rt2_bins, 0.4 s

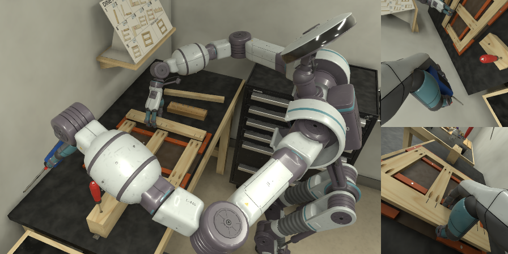R 758 -45 52, -3 0 -100, 1 100 0, 51, tips 22 21 153, 30 93 155, 6 93 154. L 776 586 387, 54 37 -76, -29 92 25, 35, tips 21 -31 153, 29 -87 155, 6 -86 153. Base. Camera 151 1097 1154, 26 -70 -66, -93 -37 3

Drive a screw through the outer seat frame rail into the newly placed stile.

0 128 130 112 128 130 127 177 128 128 128 128 128 128 128 128 128 128 128 128 128 128 128 212 128 128 128 128 128 128 128 128 128 128 128 128
